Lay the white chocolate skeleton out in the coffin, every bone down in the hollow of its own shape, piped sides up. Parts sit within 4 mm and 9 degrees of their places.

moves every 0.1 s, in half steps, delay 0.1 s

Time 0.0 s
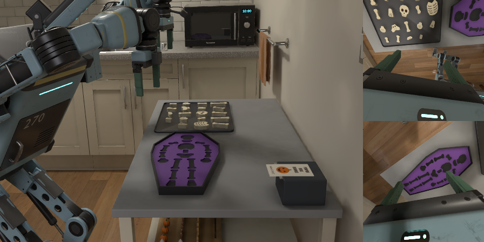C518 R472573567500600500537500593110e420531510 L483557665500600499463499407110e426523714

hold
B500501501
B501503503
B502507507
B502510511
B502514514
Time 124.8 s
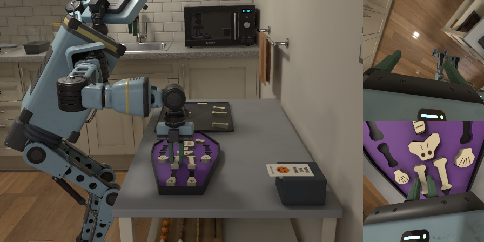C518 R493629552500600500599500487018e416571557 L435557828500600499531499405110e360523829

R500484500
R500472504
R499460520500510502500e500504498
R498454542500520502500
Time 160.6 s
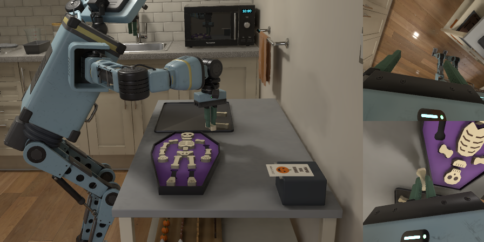C518 R524620608500600500406500467011e456567566 L435557828500600499531499405110e360522829

R482504403500526500500
R485508419500524500500
R491512439498522500500
R494516462498518500500
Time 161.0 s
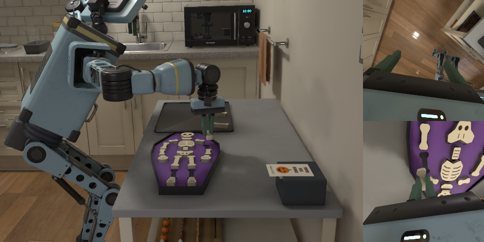C518 R520621590500600500402500483011e448566563 L435557827500600499531499405110e360522829

R495516480500512500500
R498508494500506500500
hold
hold
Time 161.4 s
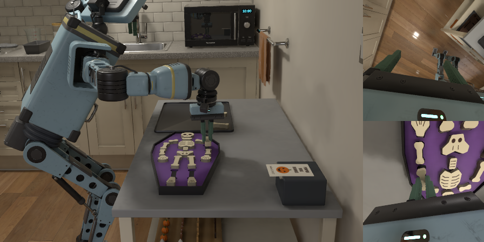C518 R520624584500600499400500492011e446566562 L435557827500600499531499405110e360522829

hold
R500506498
R500512498
R498516498
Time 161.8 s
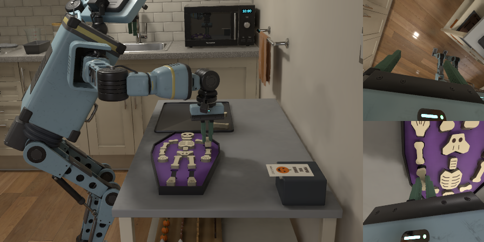C518 R520625584500600499400500492011e446566562 L435557828500600499531499405110e360522829

R498516498
R500514498
R500512500
R500510500
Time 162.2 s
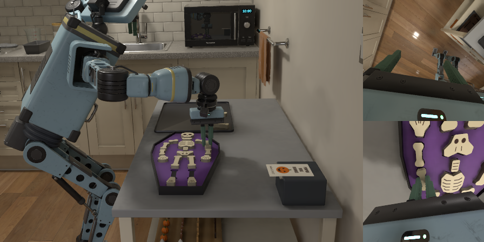C518 R519628584500600499400500492011e446566562 L435557828500600499531499405110e360522829

R500508500
hold
R500502500
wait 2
R500502500500500500505
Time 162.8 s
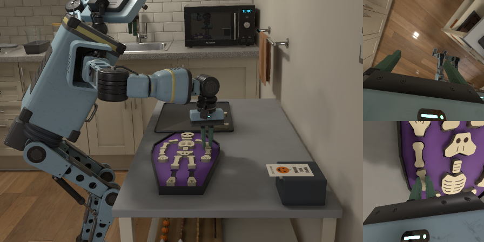C518 R520629584500600499400500492011e446566562 L435557828500600499531499405110e360522829

hold
hold
hold
R500492500
R500480500
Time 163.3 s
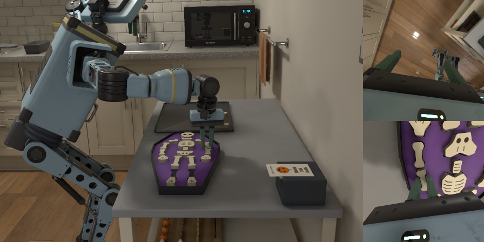C518 R519629584500600499400500492016e446566562 L435557828500600499531499405110e360522829

R502466508500494500500
R507456522500482500500
R513458545500470500500
R522472571500460500500
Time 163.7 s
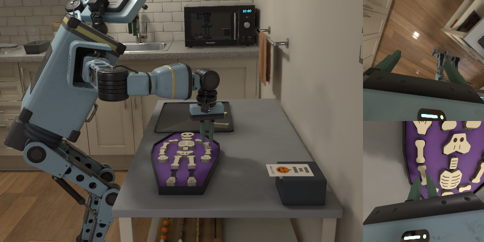C518 R520623586500600499401500486016e446566562 L435557827500600499531499405110e360522829

R527486590500458500500
R528494598500458500500e562500530
R528498600500456502500e566496536
R530500600500456500500
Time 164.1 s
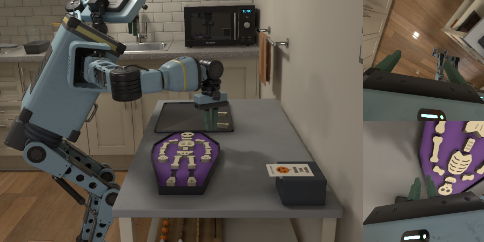C518 R526618606500600499411500454016e460566569 L435557827500600500531499405110e360522829

R528502600502458500500
R528500600502458500500
R528500598500458500500
R527502594500458500500
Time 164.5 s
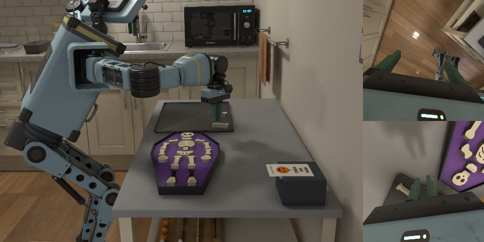C518 R531618625500600500428500431016e471567577 L435557827500600499531499405110e360522829

R523508583502458500500
R518516567502456500500
R513522547500460500500e524504531
R508522527500468500500e515498519
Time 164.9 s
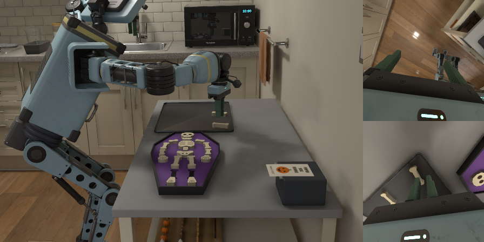C518 R536621644500600500457500410016e483568590 L435557828500600499531499405110e360522829

R503516512500480500500e506502508
R500508504500492500500e502504502
hold
hold
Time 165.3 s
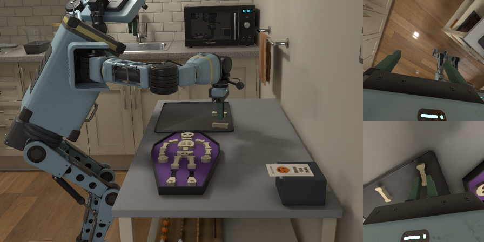C518 R537623647500600500469500405016e484568591 L435557828500600500531499405110e360522829

hold
hold
R500512500500500500505
R500522502
